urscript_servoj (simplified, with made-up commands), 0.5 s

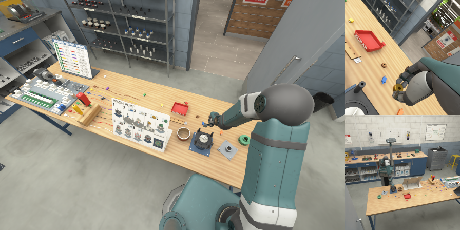R joints -28 41 120 -18 0, 509 256 159, 1 0 -100, 88 47 1, 16, tips 15 30 124, 23 61 125, 6 62 125. Torso joints 825. Base. Head 35 56. Camera -2 214 915, 46 32 -83, 57 -82 0
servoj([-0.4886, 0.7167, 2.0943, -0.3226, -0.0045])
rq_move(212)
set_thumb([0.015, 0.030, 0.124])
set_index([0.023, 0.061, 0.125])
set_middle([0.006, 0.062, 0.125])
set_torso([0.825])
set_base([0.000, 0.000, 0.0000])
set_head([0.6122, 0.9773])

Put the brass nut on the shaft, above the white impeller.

servoj([-0.5712, 0.5911, 2.3650, -0.4557, -0.0002])
rq_move(251)
set_thumb([0.016, 0.045, 0.120])
set_index([0.022, 0.055, 0.123])
set_middle([0.006, 0.054, 0.122])
set_base([0.000, 0.000, -0.0001])
set_head([0.6106, 0.9760])
